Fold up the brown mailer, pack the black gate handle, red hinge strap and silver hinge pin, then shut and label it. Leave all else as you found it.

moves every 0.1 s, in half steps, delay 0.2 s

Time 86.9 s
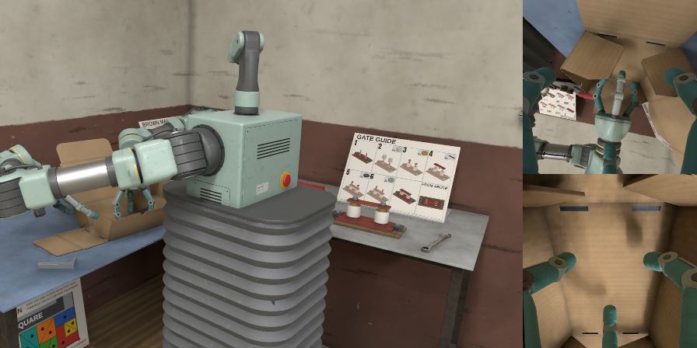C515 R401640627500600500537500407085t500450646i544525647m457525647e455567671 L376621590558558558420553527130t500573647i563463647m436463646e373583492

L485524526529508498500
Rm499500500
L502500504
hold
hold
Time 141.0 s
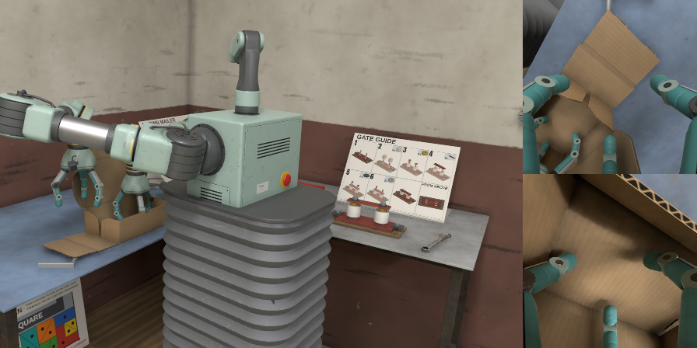C515 R404644624500600500450500414084t500450647i543525647m457525647e456571671 L375614580501600495423497437100t500558647i550471647m450471647e369546514

L434502526
Ri499502501 L446504538
Ri499503502 L463502536m498502500
L491500511
L513496485
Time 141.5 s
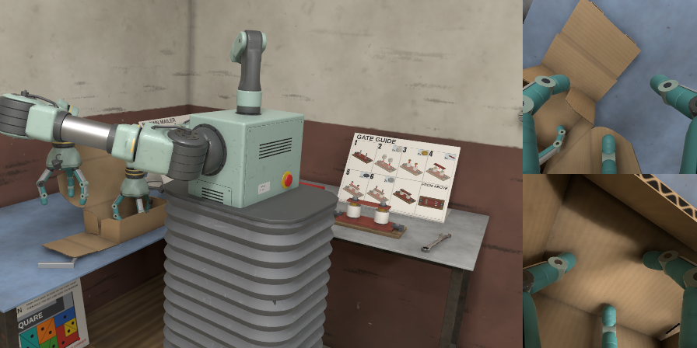C515 R404645624500600500450500414084t500450646i544523645m457524646e455573670 L364615584502600495423498437099t500558647i550471647m452470647e368546517

Rm500502502 L532496468m496501499
R506534501i498504503 L536498461499502502500m496500499
Rm499503502 L517512436487516506500
Rt500501501i498505503 L489524403474532513500m498499500
L468532380461546515500m500499500
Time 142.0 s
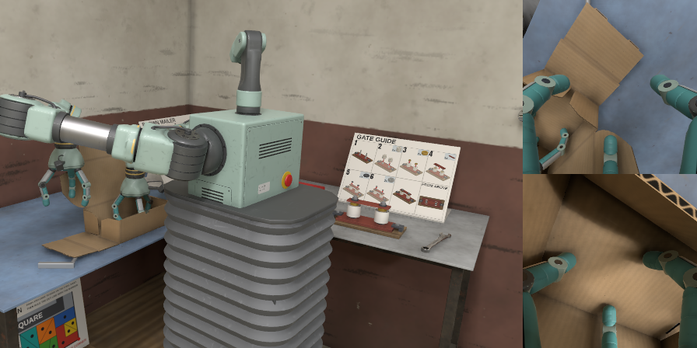C515 R404645624499600500450499414084t500450646i544523646m457524646e455573671 L367615580500600495422497437100t500558647i550471647m449472646e368546514

Ri498505502 L461534376457550514500m501499501
Rm499503502 L461532380455552511500m502500500
Ri498506502 L463532388453550510500
L466532395452548507500
Rm499504502 L468532403451546504500e500502504
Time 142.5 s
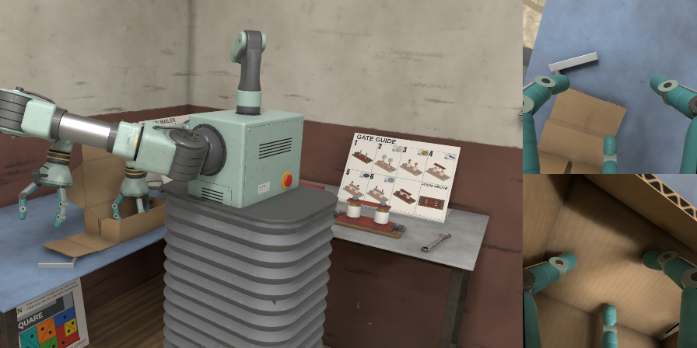C515 R404645624500600499450499414084t500450647i544524646m457524646e455573671 L360622555485594471408476470100t500558647i550471647m449471647e370543506

Ri497506502 L474528420457538503500
L481522441465530501500
Ri497507502 L490512466
L496504486491508499500
L499500497497502501500
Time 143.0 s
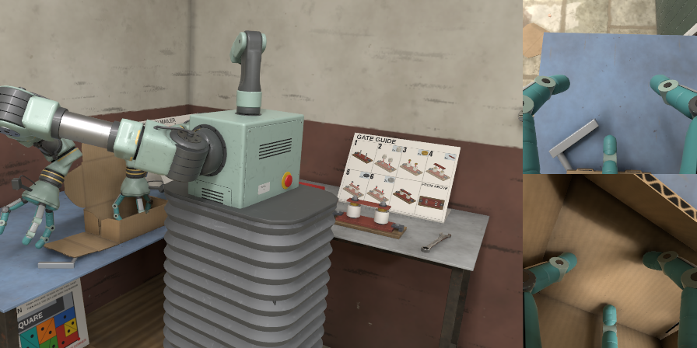C515 R404645624499600499450499414083t500450647i544524647m457524647e455573671 L354628536471581450405470507099t500558647i550471647m450471646e370542506

Rt500499500m499504501
hold
hold
Ri497508501m499505501
L497500501
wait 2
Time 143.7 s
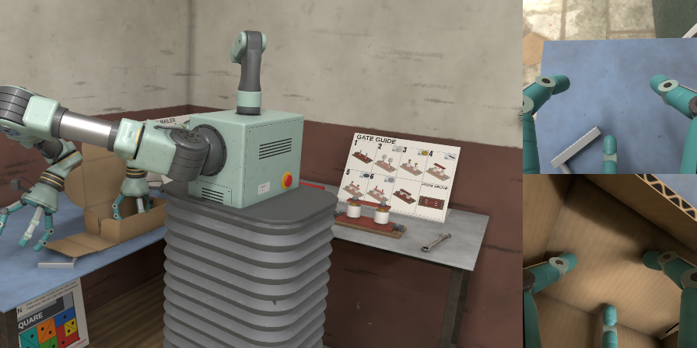C515 R404645624499600499450499414083t500450646i544524647m457525647e455574671 L354628535470580448405470509099t500558647i550471647m450471646e370542507

hold
Rt500498501m498505501 Lt500504500i504498500m496498500
Lt500513500i511493500m489493500
Ri496508502 Lt500519500i518490500m482490500
Lt500524497i522487497m478487497
Ri496509502 Lt500525491i522487491m478487491
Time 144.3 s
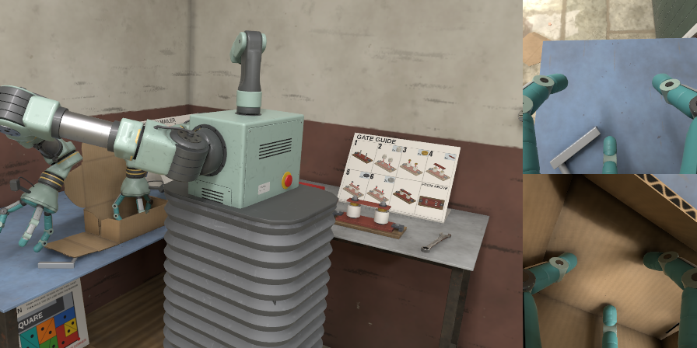C515 R404645624500600499450499414084t500451647i544525646m457525646e455573671 L354628535470580448405470509109t500563647i554469647m446469647e370542507

Lt500525486i523487486m477487486
Lt500523483i521488484m479488484
Rt500497501 Lt500515488
Rt500497500 Lm493496494
hold
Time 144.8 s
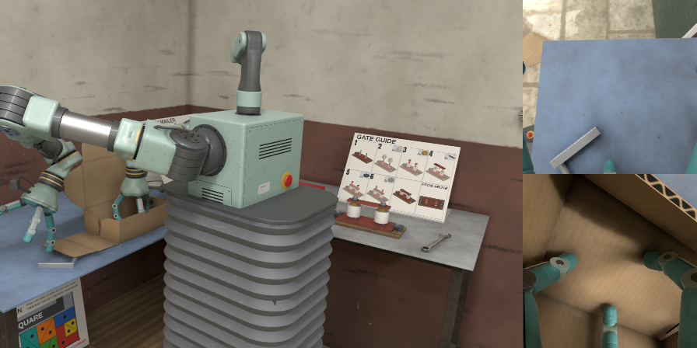C515 R404645624500600499450499413084t500451647i544525647m457525646e455573671 L354628535470580448405470509142t500602634i588449635m412449635e370542507

L498510499504500498500t500500499
Rt500496500 L496528495511500493500
Rm498505502 L493546492519500488500
L494554490525500485500e502560432
Rt500496501 L495552493531500483500e509562417
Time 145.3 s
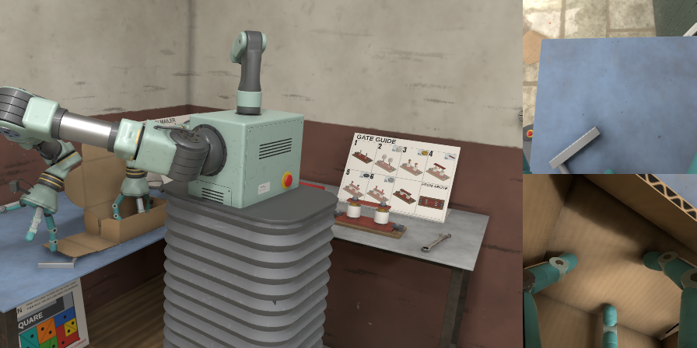C515 R404645624500600499450499413084t500451646i543525647m457525646e455573671 L353630535471581450405471509142t500609627i594446629m406446630e370544505

L498546496534500481500
L500540500535500479500
Ri496510501 L502538504535500479500m498499498
L503534506534500481500m498498498
L503528506533500482500m497498498
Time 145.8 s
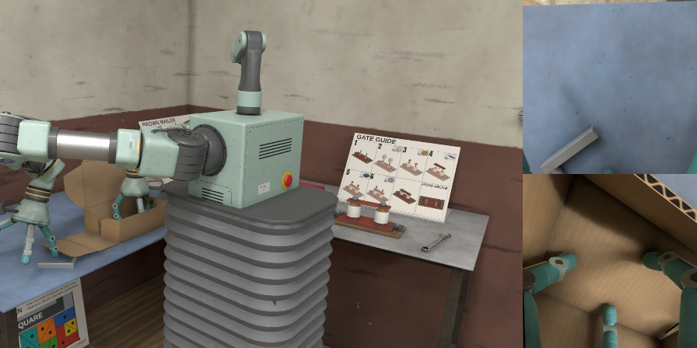C515 R404645624499600499450499413084t500450647i543525647m457525647e455573671 L353641534483594469402483503142t500608627i594446629m406446630e372555490

Rm498506501 L505516507524500486500m495497496
L509496512m494496494
Rt500496500 L513476517m495497494
L517458522
L522448526
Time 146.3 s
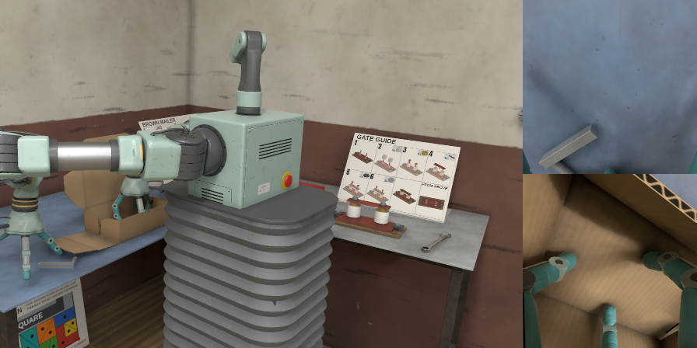C515 R404645624499600499450499413084t500450647i543524647m457524647e455573671 L354646535495599490400495501142t500608627i594446629m405445630e376561479

L528444532
L527452529m496497495
Ri497511501 L517470519
Rm499507502 L507486508497500501500m496497496
Rm499507501 Lm496497495
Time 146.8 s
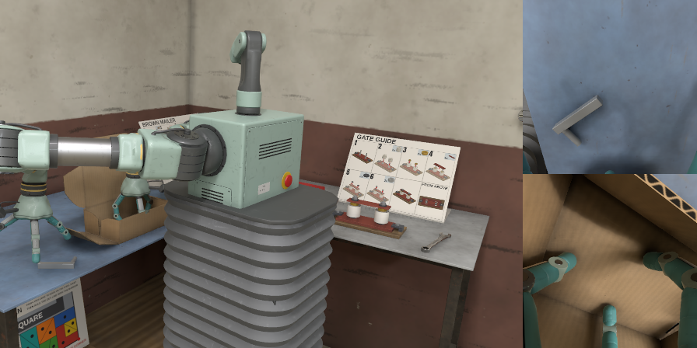C515 R404645624499600499450499413084t500450646i543525647m457525646e456573671 L359636540494599490400494501142t500608627i594446629m405445629e375557481

hold
Ri496511501 Lm499499498
L506488510t500498502i498501502m501501501
Rt500496501 L519470527502500501500t500493505i491505507m508505507
L533454542t500486509i481511513m518510513
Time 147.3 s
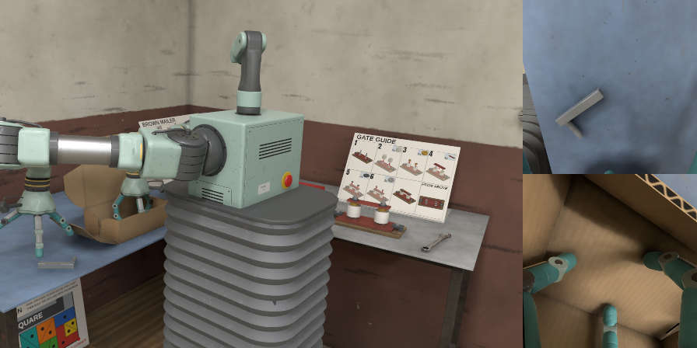C515 R404645624499600499450499413084t500450646i544525646m457525646e455573671 L359635541494599489400494501142t500608627i594446629m405445629e375556482

L542446552t500475513i466519518m533519518e490464538
L544446556501500503500t500474512i465520513m534519513e488462544
Rm498507501 L547448559t500507497i511494492m488493491e487466550
L547452562501500503500t500514495i521488489
L551458564m470483482
